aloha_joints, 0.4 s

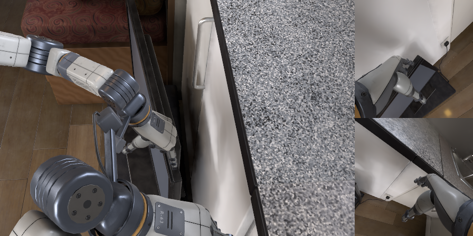R joints 86 37 -64 100 -122 94 -125, 518 -115 964, 0 0 -100, 100 0 0, 96, tips 15 -12 123, 21 106 124, 4 106 125, -13 107 122, -28 104 102. L joints 36 33 -39 102 35 -89 33, 460 148 739, -23 3 -97, -97 10 23, 70, tips 15 12 123, 21 -106 124, 5 -40 64, -9 -37 59, -19 -33 60. Torso joints 463. Camera 504 -268 1471, 2 58 -81, 100 1 3
[0.620, 0.580, -0.676, 1.787, 0.607, -1.555, 0.579, 0.73, 0.015, 0.012, 0.123, 0.021, -0.106, 0.124, 0.005, -0.040, 0.064, -0.009, -0.037, 0.059, -0.019, -0.033, 0.060, 1.498, 0.647, -1.125, 1.750, -2.121, 1.632, -2.185, 1.00, 0.015, -0.012, 0.123, 0.021, 0.106, 0.124, 0.004, 0.106, 0.125, -0.013, 0.107, 0.122, -0.028, 0.104, 0.102, 0.463]

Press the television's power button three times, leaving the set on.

[0.638, 0.578, -0.670, 1.793, 0.621, -1.585, 0.579, 0.73, 0.015, 0.012, 0.123, 0.021, -0.106, 0.124, 0.005, -0.040, 0.064, -0.009, -0.037, 0.059, -0.019, -0.035, 0.057, 1.499, 0.647, -1.124, 1.750, -2.121, 1.632, -2.185, 1.00, 0.015, -0.012, 0.123, 0.021, 0.106, 0.124, 0.004, 0.106, 0.125, -0.013, 0.107, 0.122, -0.028, 0.104, 0.102, 0.463]
